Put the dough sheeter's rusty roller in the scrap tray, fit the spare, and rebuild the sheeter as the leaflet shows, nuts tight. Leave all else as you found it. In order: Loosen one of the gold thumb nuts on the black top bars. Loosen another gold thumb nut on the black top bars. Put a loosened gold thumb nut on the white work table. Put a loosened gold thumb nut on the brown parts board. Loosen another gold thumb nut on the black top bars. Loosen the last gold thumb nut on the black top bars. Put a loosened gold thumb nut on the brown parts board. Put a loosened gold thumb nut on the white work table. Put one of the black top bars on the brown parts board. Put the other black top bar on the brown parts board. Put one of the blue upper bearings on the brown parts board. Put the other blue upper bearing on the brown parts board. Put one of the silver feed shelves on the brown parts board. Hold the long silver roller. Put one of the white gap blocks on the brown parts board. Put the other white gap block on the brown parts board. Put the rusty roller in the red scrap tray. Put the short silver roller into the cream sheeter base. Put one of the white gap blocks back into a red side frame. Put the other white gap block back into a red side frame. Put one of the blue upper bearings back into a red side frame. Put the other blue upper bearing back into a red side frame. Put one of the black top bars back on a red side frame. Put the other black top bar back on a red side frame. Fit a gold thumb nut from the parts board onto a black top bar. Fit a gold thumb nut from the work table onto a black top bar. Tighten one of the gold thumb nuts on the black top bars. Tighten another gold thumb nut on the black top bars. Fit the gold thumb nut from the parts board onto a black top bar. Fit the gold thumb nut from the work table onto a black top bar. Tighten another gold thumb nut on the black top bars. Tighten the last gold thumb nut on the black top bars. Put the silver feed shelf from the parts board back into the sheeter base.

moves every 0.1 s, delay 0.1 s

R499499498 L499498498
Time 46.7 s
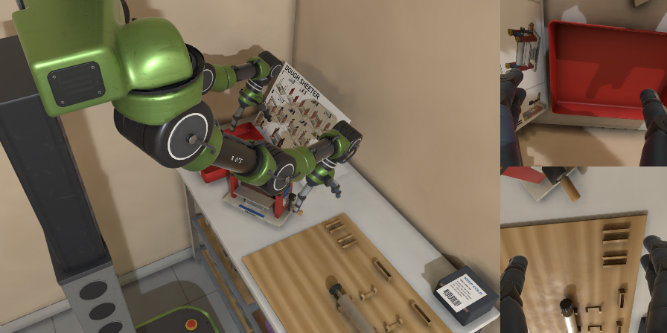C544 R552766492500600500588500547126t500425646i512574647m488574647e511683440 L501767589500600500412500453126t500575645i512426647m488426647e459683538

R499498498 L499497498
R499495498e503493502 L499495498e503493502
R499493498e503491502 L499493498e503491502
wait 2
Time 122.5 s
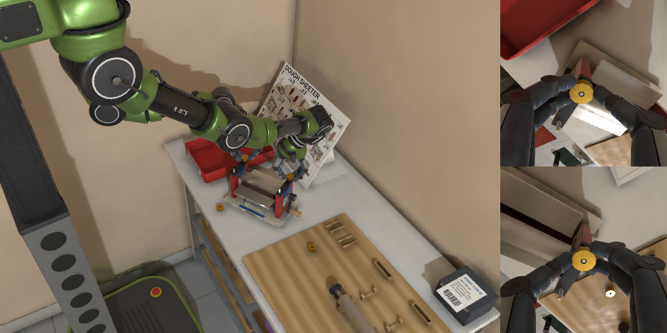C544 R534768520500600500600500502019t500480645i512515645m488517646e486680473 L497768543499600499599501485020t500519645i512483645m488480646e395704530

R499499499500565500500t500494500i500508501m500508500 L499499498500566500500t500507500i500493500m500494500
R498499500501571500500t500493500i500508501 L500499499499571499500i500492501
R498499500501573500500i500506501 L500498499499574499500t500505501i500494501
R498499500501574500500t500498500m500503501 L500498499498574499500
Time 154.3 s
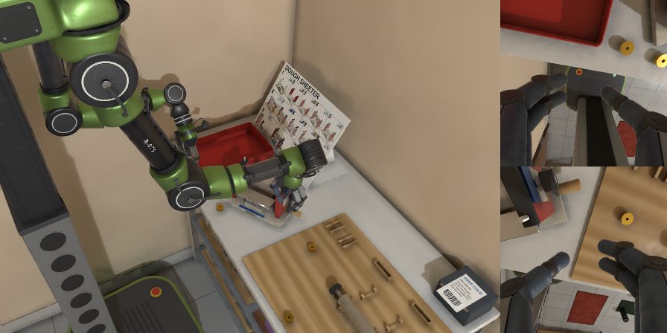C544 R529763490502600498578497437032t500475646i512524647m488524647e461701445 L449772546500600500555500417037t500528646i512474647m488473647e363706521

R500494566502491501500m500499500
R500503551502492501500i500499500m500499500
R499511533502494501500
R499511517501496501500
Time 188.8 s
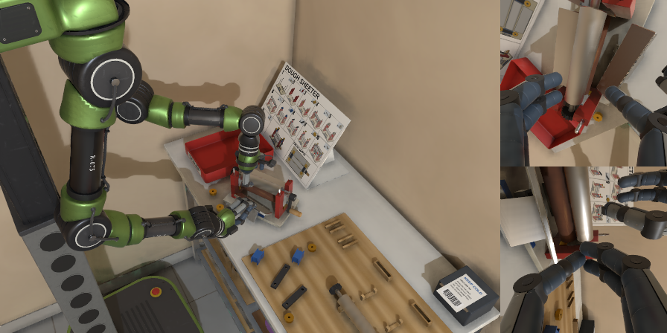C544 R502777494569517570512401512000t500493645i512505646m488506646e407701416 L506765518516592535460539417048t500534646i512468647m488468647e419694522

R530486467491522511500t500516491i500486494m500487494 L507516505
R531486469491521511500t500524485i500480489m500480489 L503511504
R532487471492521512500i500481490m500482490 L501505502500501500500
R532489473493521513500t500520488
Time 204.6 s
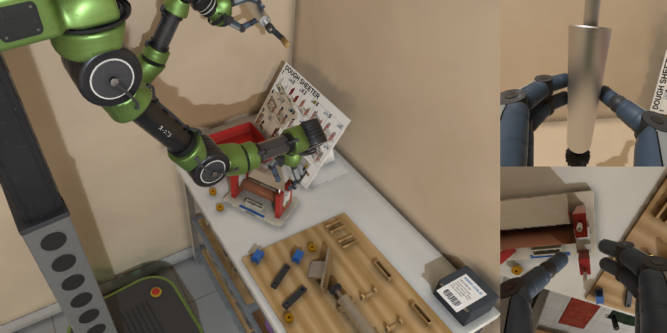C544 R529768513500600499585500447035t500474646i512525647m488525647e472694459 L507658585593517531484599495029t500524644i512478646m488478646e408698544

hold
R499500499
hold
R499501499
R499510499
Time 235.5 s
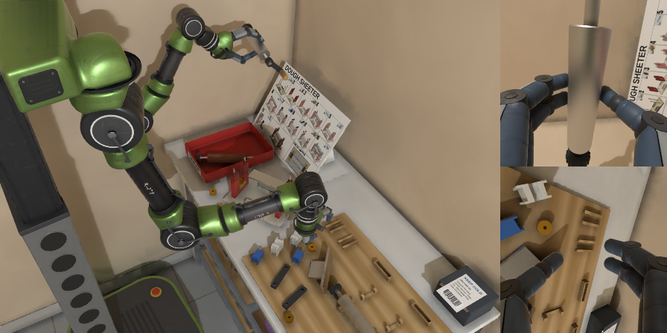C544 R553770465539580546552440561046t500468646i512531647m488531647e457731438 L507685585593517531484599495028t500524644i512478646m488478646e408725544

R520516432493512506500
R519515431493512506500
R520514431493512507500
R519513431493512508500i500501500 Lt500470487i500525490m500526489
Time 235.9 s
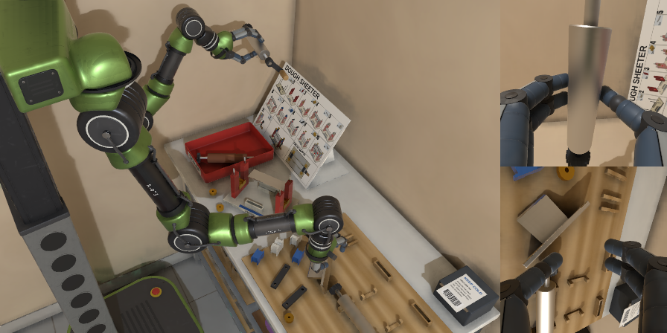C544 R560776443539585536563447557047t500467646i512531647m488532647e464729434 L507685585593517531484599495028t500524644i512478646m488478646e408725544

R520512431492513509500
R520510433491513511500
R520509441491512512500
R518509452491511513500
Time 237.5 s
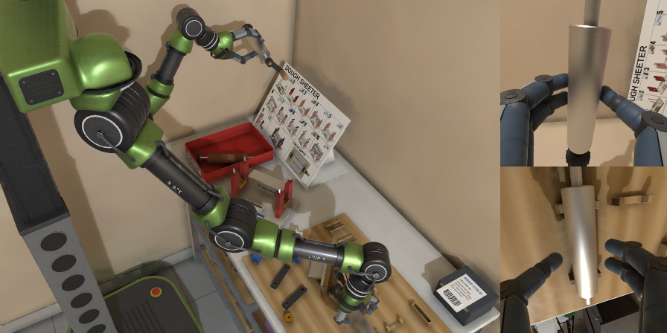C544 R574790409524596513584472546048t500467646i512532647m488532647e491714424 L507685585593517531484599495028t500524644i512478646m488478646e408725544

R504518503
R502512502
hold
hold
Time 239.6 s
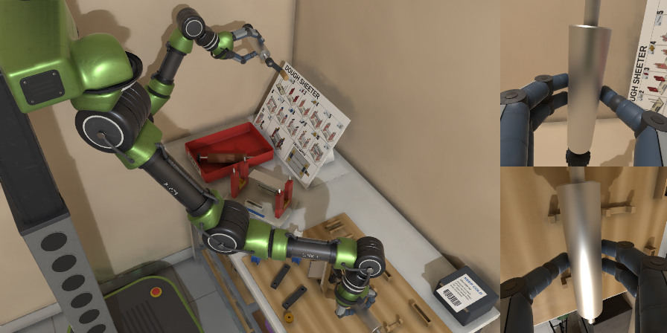C544 R573785414532593518581464547029t500478643i512524646m488524646e486717425 L507685585593517531484599495028t500524644i512478646m488478646e408725544

R465477556507493488500
R464481559507493490500
R463484561506493491500
R463485561506493492500
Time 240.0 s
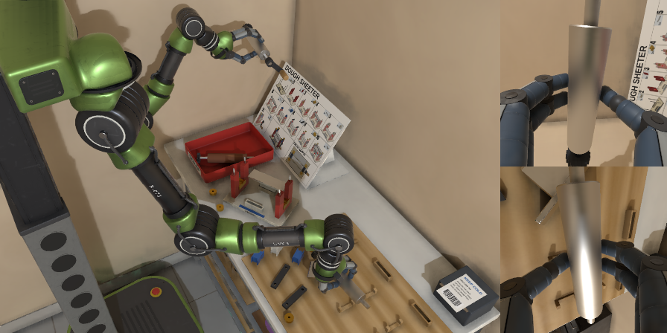C544 R563778431541587528571450549029t500478643i512524646m488524646e468727431 L507685585593517531484599495028t500524644i512478646m488478646e408725544

R462486561506493493500
R463485561506493494500
R463485560505493495500
R463485561505493495500
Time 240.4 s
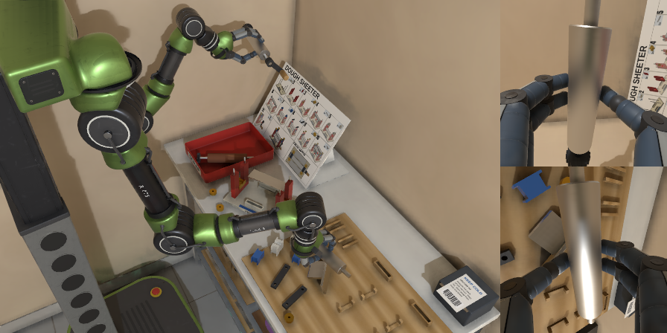C544 R551774451545582536564442551029t500478643i512524646m488524646e453732435 L507685585593517531484599495028t500524644i512478646m488478646e408725544

R463485560505493495500
R463484561505493495500
R464483560505493495500
R464482560505493496500
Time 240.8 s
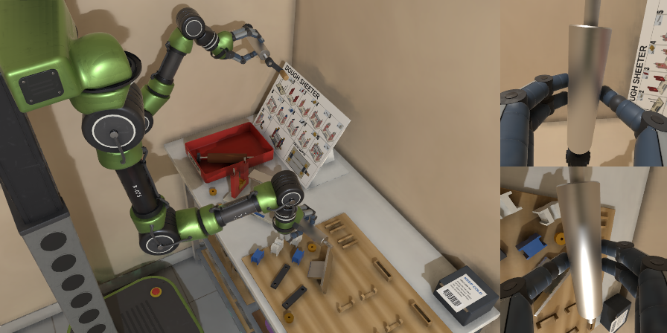C544 R540769471547577543556437553029t500478643i512524646m488524646e442734436 L507686585593517531484599495028t500524644i512478646m488478646e408725544

R464482560505493496500t500531485m500471488
R464482560505493496500
R464482560505493496500
R464482559505492496500
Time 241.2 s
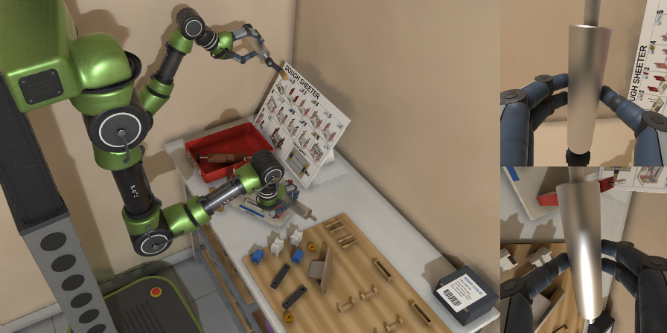C544 R528764491547573550549432554029t500478643i512524646m488524646e436734436 L507685585593517531484599495028t500524644i512478646m488478646e408725544

R463483559505492496500
R464484559506491496500
R465487558507491496500
R469497552507491495500
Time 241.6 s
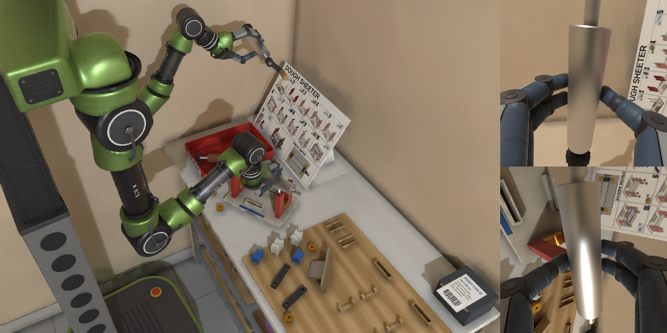C544 R517759510545568557542427554029t500478643i512524646m488524646e435734435 L507686585593517531484599495028t500524644i512478646m488478646e408725544

R475511541508491495500
R482525527507492496500
R490536514
R496541505
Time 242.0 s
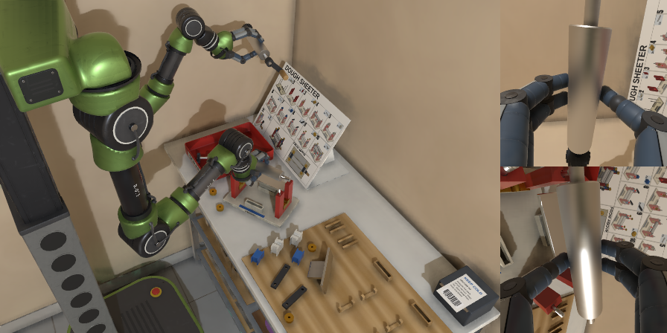C544 R509763524543561566533421552029t500478643i512524646m488524646e433734434 L507686585593517531484599495028t500524644i512478646m488478646e408725544

R499544500
R500542499t500530486i500471487
R499537498
R499526498
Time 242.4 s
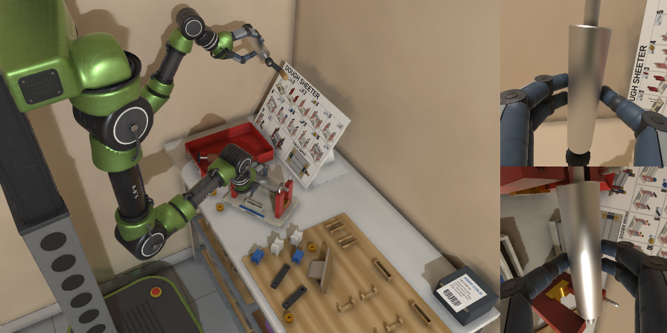C544 R509777525542560568532420551029t500478643i512524646m488524646e432734433 L507686585593517531484598495028t500524644i512478646m488478646e408725544

R499514498
hold
hold
R499499499
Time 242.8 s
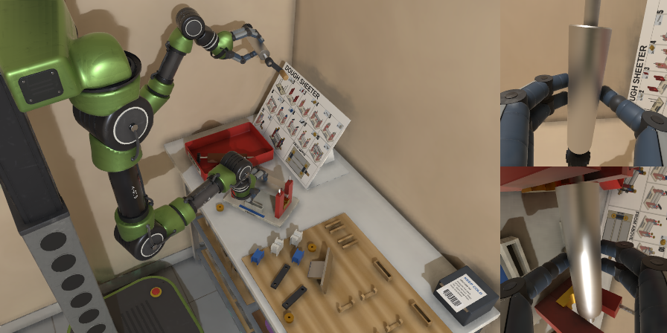C544 R509782524542560568532420551029t500478644i512523646m488523646e431734432 L507685585593517531484599495028t500524644i512478646m488478646e408725544

hold
R499499499
R499503499
R500507498
R500512498
R500514498
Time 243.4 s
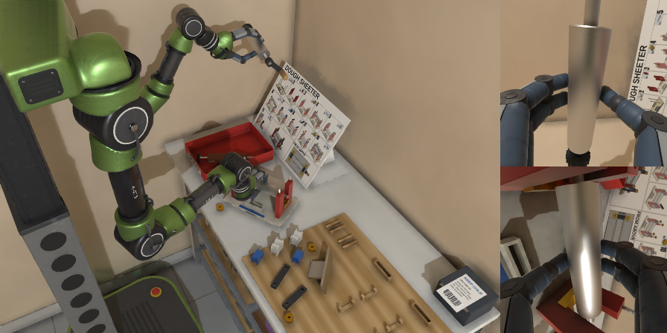C544 R509784524542560568532420551029t500478644i512523646m488523646e431734432 L507686585593517531484599495028t500524644i512478646m488478646e408725544

R499515499
R499512499
hold
hold
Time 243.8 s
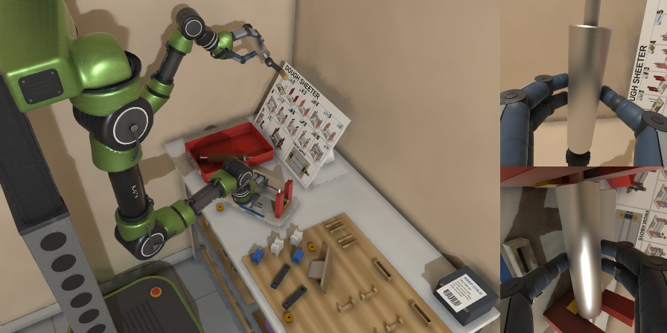C544 R509789524542560568532420551029t500478644i512523646m488523646e432734433 L507686585593517531484599495028t500524644i512478646m488478646e408725544

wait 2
R499499499
hold
R499500499t500516495i500485495m500485495
Rt500499500i500499500m500499500
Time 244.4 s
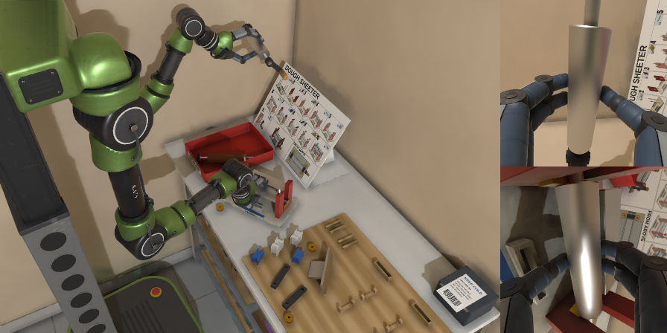C544 R509790524542560568532420551029t500478644i512523646m488523646e432734433 L507686585593517531484599495028t500524644i512478646m488478646e408725544

Rt500499500i500501500m500501500
Rt500498499i500503500m500503500
Ri500503500
Rt500499500
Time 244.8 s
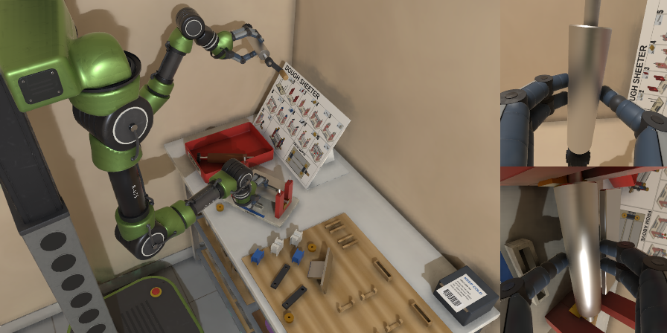C544 R509790524542560568532420551033t500475644i512525646m488525646e432734433 L507685585593517531484599495028t500524644i512478646m488478646e408725544

Rm500501500
hold
R498497497t500499500
R494492492
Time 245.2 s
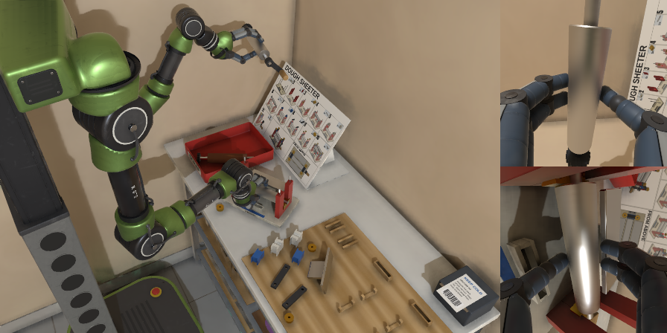C544 R509790524542560568532420551035t500475644i512527646m488527646e432734433 L507685585593517531484599495028t500524644i512478646m488478646e408725544

R492488488
R490486485m500501500
R491488487t500499501i500501500
Rt500498501
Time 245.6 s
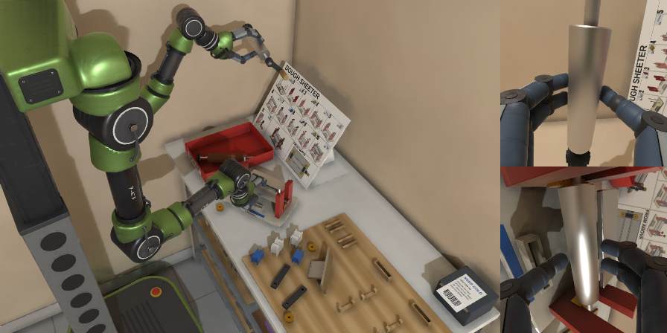C544 R507787521542560568532420551036t500474644i512527646m488527646e429734430 L507686585593517531484599495028t500524644i512478646m488478646e408725544

R497496496t500497501m500501500
Rt500498501i500501500
Lm500525490
hold
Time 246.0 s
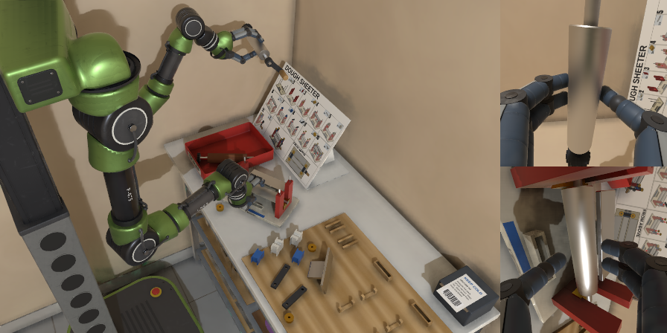C544 R506785519542560568532420551040t500471645i512528646m488528646e427734428 L507685585593517531484599495028t500524644i512478646m488478646e408725544

hold
R499497499 L498496499
R499491500e501492501 L498490499e501491501
R499483500e501483501 L499482499e501483501
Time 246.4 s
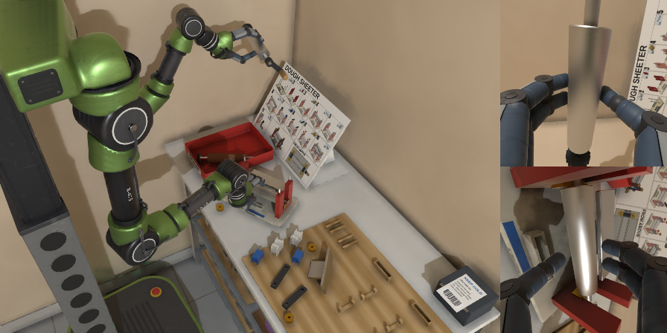C544 R506785519542560568532420551041t500471645i512528646m488528646e427734428 L507685585593517531484599495028t500524644i512478646m488478646e408725544

R499474500e501476501 L499473499e502474501
R499467499e501473501 L499466499e505470503
R499467499e501472501 L498466499e504470502
R499468499e501472501 L498467499e503470502
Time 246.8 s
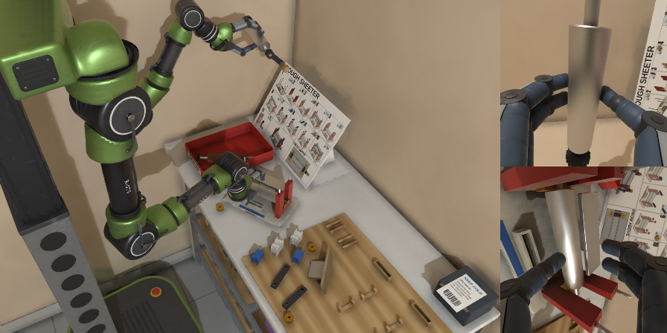C544 R506777519542560568532420551041t500471645i512528646m488528646e427728428 L507677585593517531484599495028t500524644i512478646m488478646e409719544

R499472499e501472501 L499470499e501471501
R499471499e501472501 L499470499e501471501
R499472499e501472501 L499471499e501471501
R499471499e501472501 L498470499e501471501
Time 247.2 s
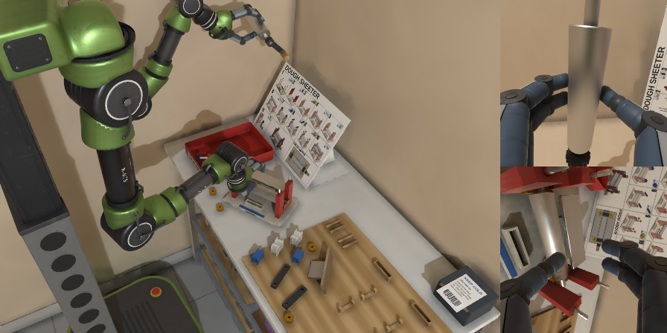C544 R506767519542560568532420551041t500471645i512528646m488528646e427719428 L507667585593517531484599495028t500524644i512478646m488478646e409709545

R499472499e501472501 L498471499e500472500
R499476499e501472501 L498475499e497473499
R499484500e501478501 L499483499e496480498
hold
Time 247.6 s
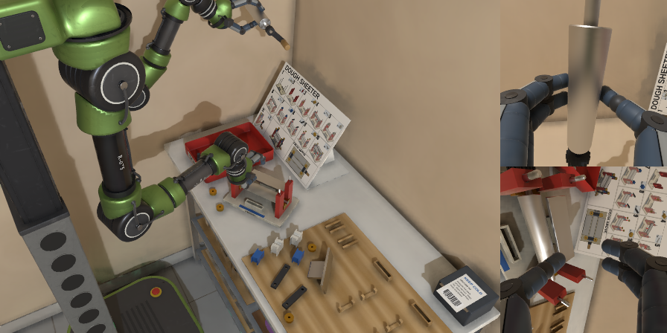C544 R506759519542560568532420551041t500471645i512528646m488528646e427710428 L507659585593517531484599495028t500524644i512478646m488478646e409700545

hold
hold
hold
R499498499499502501500
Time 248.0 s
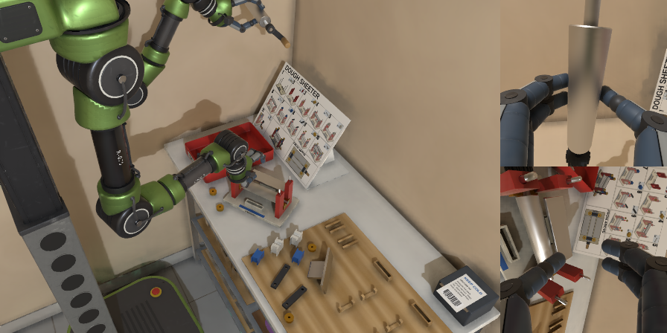C544 R506758519542560568532420551041t500471645i512528646m488528646e427706428 L507658585593517531484599495028t500524644i512478646m488478646e408698544

R499498498497505502500
R500499496495510503500
R501500494492514505500t500501500
R502502490491518507500t500501500 L498498499
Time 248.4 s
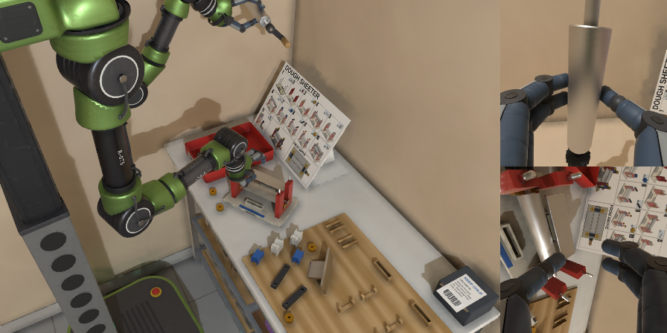C544 R506758518545564563537423552041t500471645i512528646m488528646e428706429 L507658585593517531484599495028t500524644i512478646m488478646e408698544

R504504486490520509500t500500501
R505507481491521510500t500499500
R507508478491521510500t500501500
R507510475492521511500t500500499i500499500
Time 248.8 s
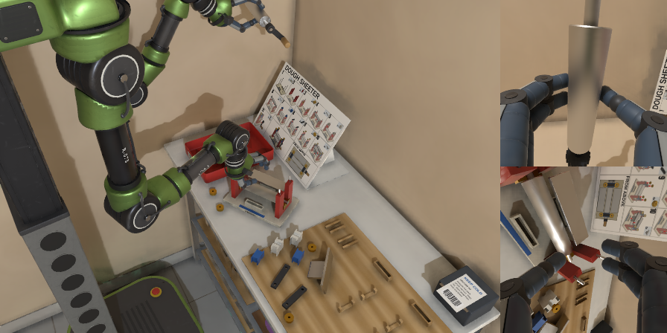C544 R508760514550574545555433549041t500471646i512528646m488528646e431707432 L507658585593517531484599495028t500524644i512478646m488478646e408698544

R508510473492521511500
R509511471493522511500
R510512469493522512500
R510513469494522512500t500504500i500497500m500498500
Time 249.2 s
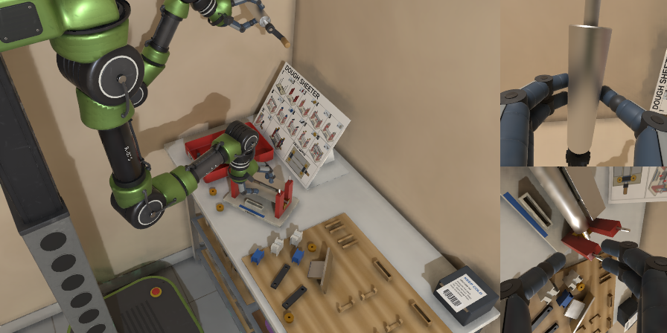C544 R511764505549583526573444539040t500471645i512528646m488528646e434707435 L507658585593517531484599495028t500524644i512478646m488478646e408698544

R511514469495522512500t500499500i500500501m500501500
R510515469496522513500t500504500i500497500m500497500
R511515469497522513500t500499500i500500499m500500501
R510515468498522513500i500501500
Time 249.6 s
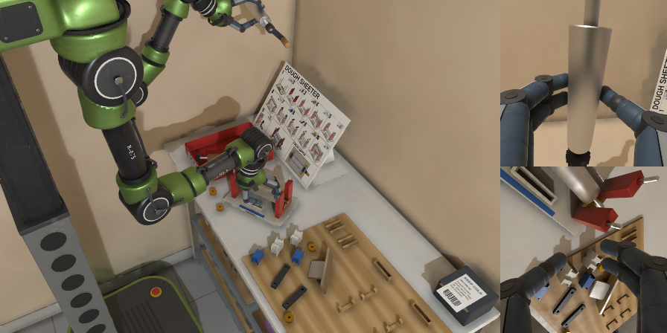C544 R514769495541590511588457521036t500473645i512526647m488527646e438706438 L507658585593517531484599495028t500524644i512478646m488478646e408698544

R510515469498522512500i500501500
R510515469499522512500
R510516471500522512500m500498499
R510516472501522513500m500499499
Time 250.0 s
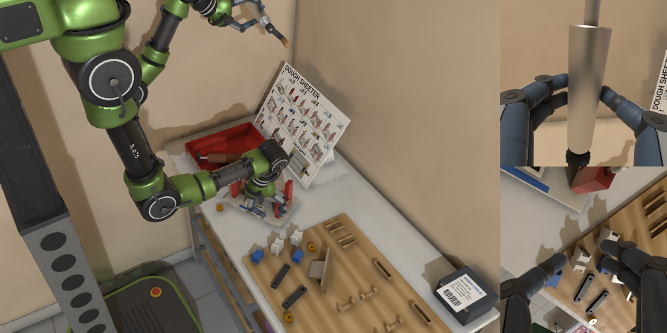C544 R518774484530596500596470499038t500472645i512527647m488528647e443706440 L507658585593517531484599495028t500524644i512478646m488478646e408698544

R509516474501522513500
R508515476502522512500
R507515478503522511500
R506515481504522511500t500503500i500497500m500498500
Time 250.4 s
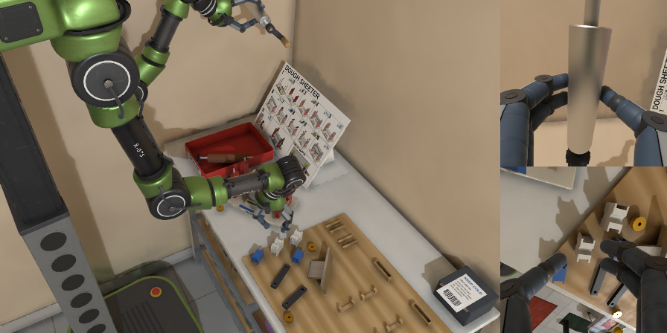C544 R521780476515599496596485475038t500472645i512527647m488526646e450705441 L507658585593517531484599495028t500524644i512478646m488478646e408698544

R505516485504522511500t500501500i500499500m500500501
R503515490504519509500t500503500i500497500m500497500
R501514494504515507500t500499500i500501500m500501500
R499510497
